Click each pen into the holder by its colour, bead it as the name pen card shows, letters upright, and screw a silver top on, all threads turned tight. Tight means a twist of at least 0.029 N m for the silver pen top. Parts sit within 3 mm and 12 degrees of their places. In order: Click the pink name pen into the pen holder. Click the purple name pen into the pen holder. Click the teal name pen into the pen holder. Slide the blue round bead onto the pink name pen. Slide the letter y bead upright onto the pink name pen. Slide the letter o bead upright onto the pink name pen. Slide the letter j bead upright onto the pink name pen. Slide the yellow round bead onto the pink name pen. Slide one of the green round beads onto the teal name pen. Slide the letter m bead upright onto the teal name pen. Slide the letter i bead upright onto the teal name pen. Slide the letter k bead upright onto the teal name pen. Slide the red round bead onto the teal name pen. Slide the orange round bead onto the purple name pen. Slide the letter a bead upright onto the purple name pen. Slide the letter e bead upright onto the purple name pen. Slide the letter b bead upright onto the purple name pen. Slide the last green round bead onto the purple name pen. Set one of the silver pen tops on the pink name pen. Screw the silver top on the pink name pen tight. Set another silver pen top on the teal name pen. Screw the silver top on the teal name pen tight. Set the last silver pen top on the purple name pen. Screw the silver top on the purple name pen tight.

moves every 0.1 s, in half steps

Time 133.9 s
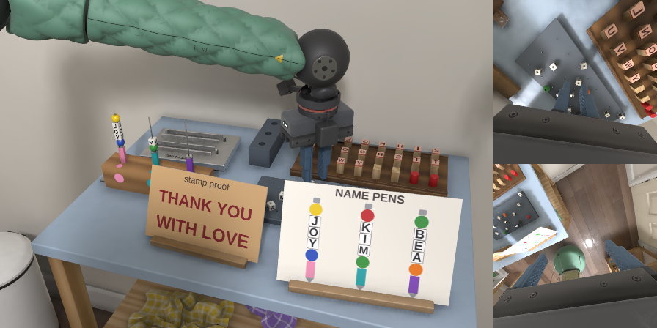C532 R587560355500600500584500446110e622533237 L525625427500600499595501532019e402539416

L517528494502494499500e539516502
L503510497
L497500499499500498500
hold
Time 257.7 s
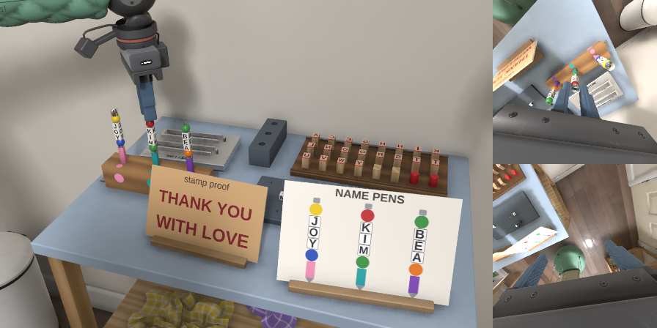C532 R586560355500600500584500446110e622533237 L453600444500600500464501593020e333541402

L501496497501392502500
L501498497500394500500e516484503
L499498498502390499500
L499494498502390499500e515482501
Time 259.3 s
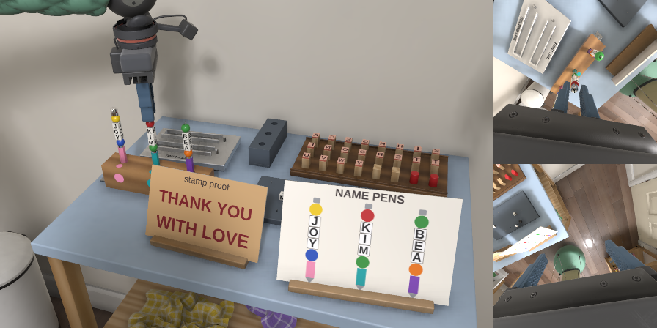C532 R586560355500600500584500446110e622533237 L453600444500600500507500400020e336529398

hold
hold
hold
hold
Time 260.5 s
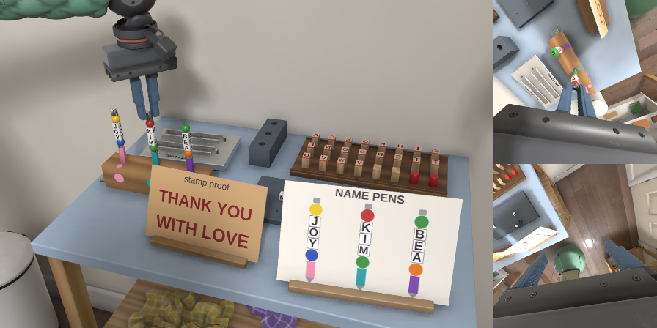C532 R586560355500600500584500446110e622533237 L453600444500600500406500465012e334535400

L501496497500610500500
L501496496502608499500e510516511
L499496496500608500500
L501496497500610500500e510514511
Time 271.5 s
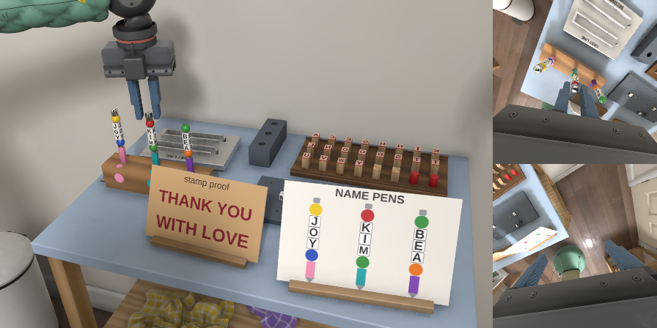C532 R586560355500600500584500446110e622533237 L453600444500600500600500505020e333548403

L501496497500400500500e514488504
L501498497500398500500
L499496496500398500500
L499496496500396500500e516486503
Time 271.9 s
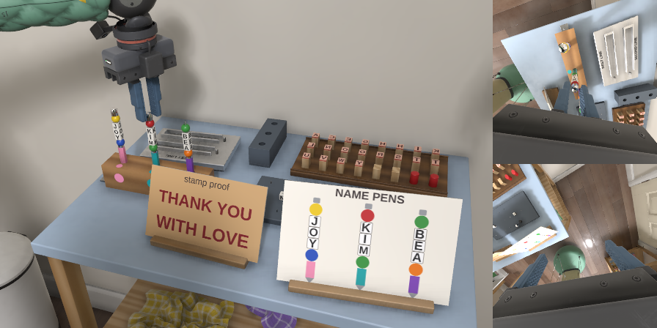C532 R586560355500600500584500446110e622533237 L453600444500600500568500574020e333546403

L499496498500398500500
L501496497500398500500
L501496497500400500500e516486503
L499496498500400500500
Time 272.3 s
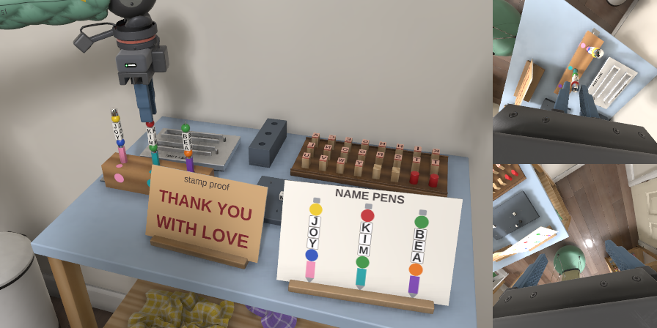C532 R586560355500600500584500446110e622533237 L453600444500600500497500600020e333543402

L499496498501396502500
L499496498501396502500e514488504
L499496498500400500500
L501496496500400500500e513486502
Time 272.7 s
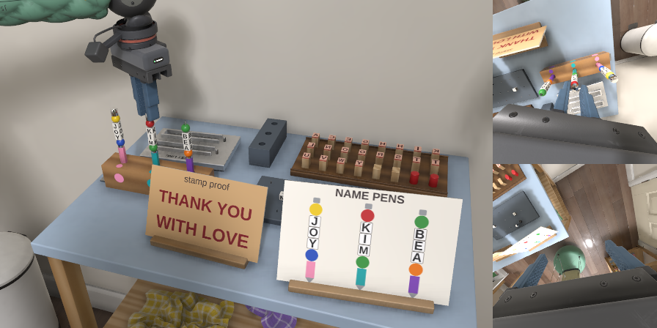C532 R586560355500600500584500446110e622533237 L453600444500600500427500569020e334541402

L501498496500398500500
L501496497500400500500e513484502
L499496498500398500500
L499496498501400502500e516484503
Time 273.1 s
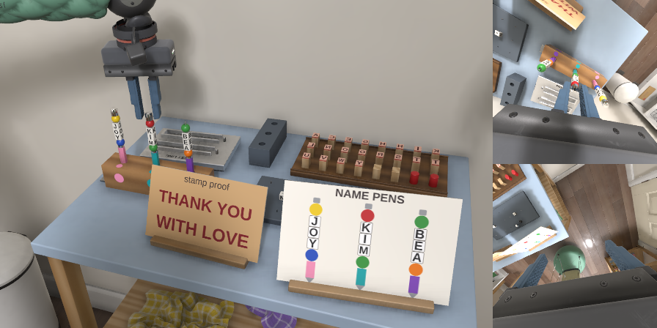C532 R586560355500600500584500446110e622533237 L453600444500600500400500507020e334538401

L501498497500400500500
L501496497500398500500e517482501
L499496496500398500500
L499494496500398500500
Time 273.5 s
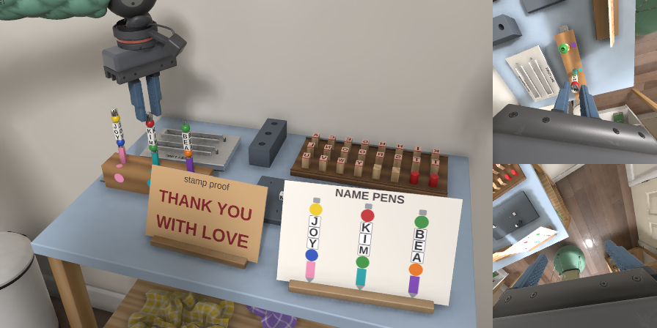C532 R586560355500600500584500446110e622533237 L453600444500600500431500428020e334534399

L499498498500398500500e518482502
L499498498501400502500
L501496497501406502500e520478502
L501496497500442500500
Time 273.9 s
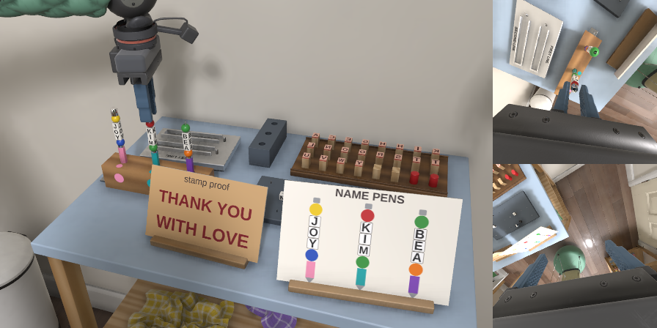C532 R586560355500600500584500446110e622533237 L453600444500600500499500400020e336530399

hold
L499498498500496500500
L499498498500500500490
hold
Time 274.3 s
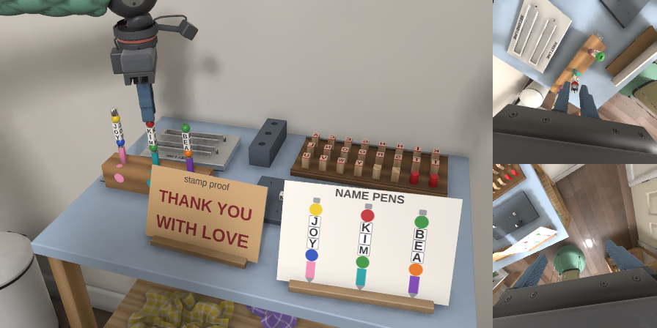C532 R586560355500600500584500446110e622533237 L453600444500600500508500400018e336530398

L499496496
hold
hold
hold
L499496498500546500500
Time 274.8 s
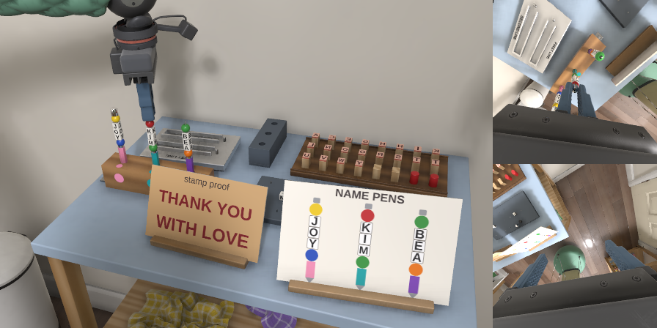C532 R586560355500600500584500446110e622533237 L453600444500600500508500400012e335530398

L499496498500592500500e510516511
L499496496500608500500
L501496496500608500500e511518513
L501496497500610500500
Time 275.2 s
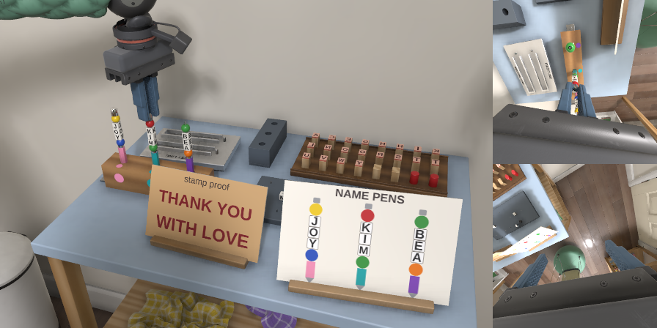C532 R586560356500600500584500446110e622533237 L453600444500600500429500429012e335534400

L499496498502608499500e510516511
L499496498502608499500
L499496498500610500500e512514511
L501496497500610500500
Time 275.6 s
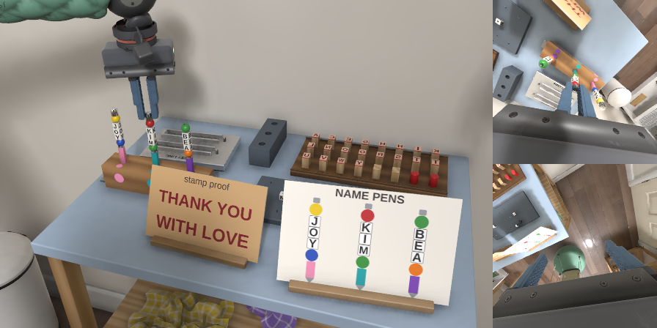C532 R586560355500600500584500446110e622533237 L453600444500600500400500494012e334538401

L501496497500610500500
L499496498502610499500e510512509
L499496498502610499500
L501496496500610500500
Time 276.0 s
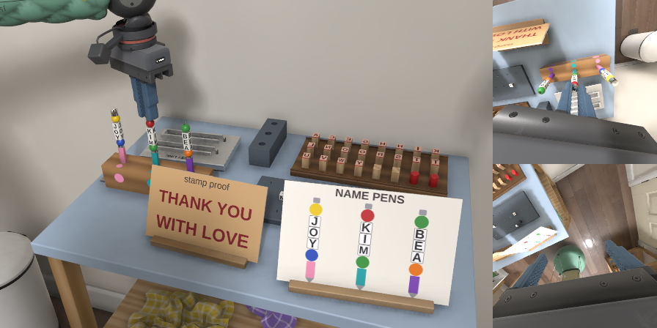C532 R586560355500600500584500446110e622533237 L453600444500600500428500570012e333541401

L501496497500610500500e512514511
L501496497500610500500
L501496496500610500500e511510509
L501496497500610500500
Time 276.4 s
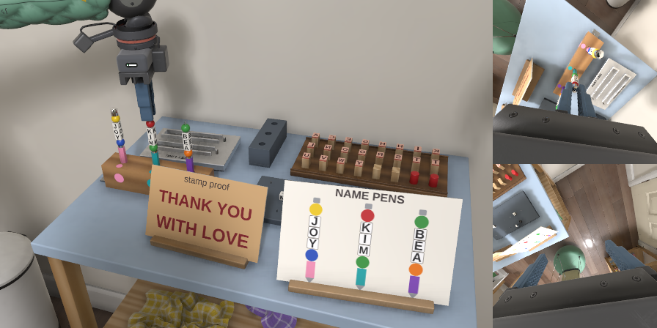C532 R586560356500600500584500446110e622533237 L453600444500600500515500599012e333544402

L501496497500610500500e511510509
L501496496500608500500
L501496496500608500500e511510509
L501496497500610500500
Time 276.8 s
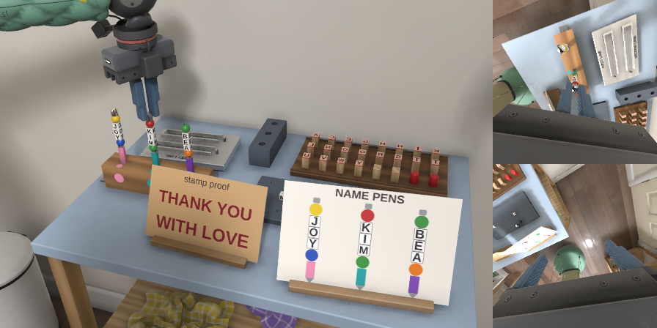C532 R586560356500600500584500446110e622533237 L453600444500600500583500555013e333546403

L501496497500608500500e511510509
L499496496500608500500
L499496496500612500505e511510509
L501496497500610500500
